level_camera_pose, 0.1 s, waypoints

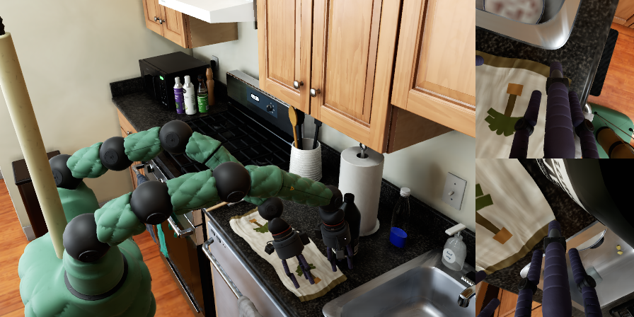R 273 960 1022, 19 98 -6, 87 -14 48, 43. L 150 962 961, 38 84 -37, -32 -26 -91, 43. Camera 1027, -3 49 87, 100 5 0
R568740506519598494587486548043 L537741490538584463468474409043

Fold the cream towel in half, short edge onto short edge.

R569740504520598494587486548043 L539741489539584462468474409043
